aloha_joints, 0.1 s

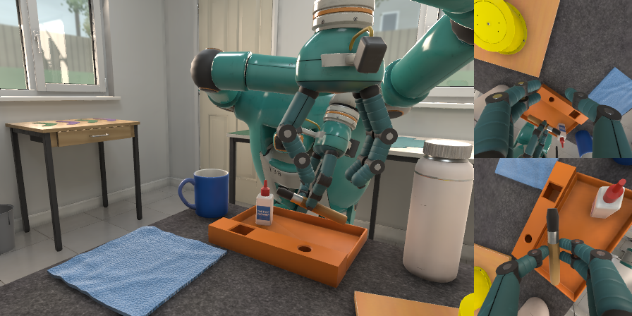R joints 135 9 -81 85 79 -99 -104, 441 163 85, 41 -16 -90, -82 -49 -29, 12, tips 0 -13 145, 12 16 146, -12 16 146. L joints 141 64 -97 70 -68 94 -25, 620 243 190, 0 1 -100, 52 -86 -1, 37, tips 0 28 145, 12 -27 146, -12 -27 146. Torso joints 315. Base. Camera 966 331 273, -83 -51 -20, -53 85 1
[2.456, 1.121, -1.698, 1.227, -1.182, 1.634, -0.435, 0.30, 0.000, 0.028, 0.145, 0.012, -0.027, 0.146, -0.012, -0.027, 0.146, 2.360, 0.155, -1.408, 1.479, 1.375, -1.733, -1.818, 0.10, 0.000, -0.013, 0.145, 0.012, 0.016, 0.146, -0.012, 0.016, 0.146, 0.315, 0.000, 0.000, 0.000]

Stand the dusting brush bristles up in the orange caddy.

[2.456, 1.121, -1.698, 1.227, -1.182, 1.634, -0.435, 0.30, 0.000, 0.028, 0.145, 0.012, -0.027, 0.147, -0.012, -0.027, 0.147, 2.403, 0.132, -1.458, 1.500, 1.314, -1.745, -1.883, 0.00, 0.000, 0.007, 0.135, 0.012, 0.002, 0.140, -0.012, 0.000, 0.140, 0.315, 0.000, 0.000, 0.000]
